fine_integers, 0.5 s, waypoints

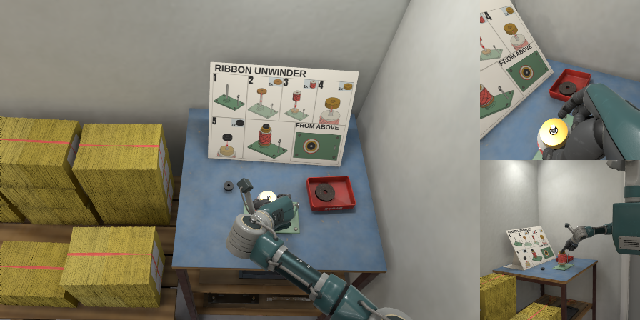R 558 -297 942, 64 16 -75, 25 -97 1, 31, tips 15 15 125, 15 78 126, 6 44 66, -10 42 58, -22 41 53. Base. Camera 87 -192 1821, 56 -2 -83, 1 -100 4
55836,-29659,94187,-28465,-3609,-10678,3088,1485,1484,12450,1458,7753,12553,647,4390,6564,-1008,4189,5788,-2200,4099,5253,0,0,0

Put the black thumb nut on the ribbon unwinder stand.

54959,-29449,96630,-28010,-6415,-9122,3380,1486,1348,12449,1461,8085,12546,647,4358,7341,-1005,4103,6473,-2137,3941,5877,-7,-15,0
